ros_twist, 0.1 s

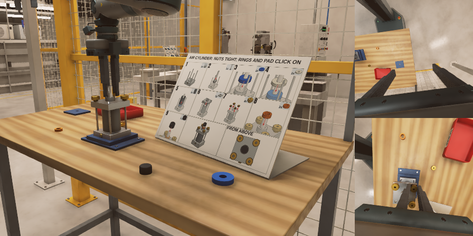R 516 -197 986, 0 0 -100, 100 -5 0, 24. L 563 383 1297, 0 0 -100, 0 100 0, 128. Base. Camera -100 -953 1140, 76 60 -24, 62 -79 -1

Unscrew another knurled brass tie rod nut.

right_twist: {linear: {x: 0.002, y: -0.003, z: 0.000}, angular: {x: -0.03, y: 0.03, z: 2.00}}
right_gripper: {position: 0.000}
left_twist: {linear: {x: 0.000, y: 0.000, z: 0.000}, angular: {x: 0.00, y: 0.00, z: 0.00}}
left_gripper: {position: 0.128}
cmd_vel: {linear: {x: 0.000, y: 0.000}, angular: {z: 0.00}}
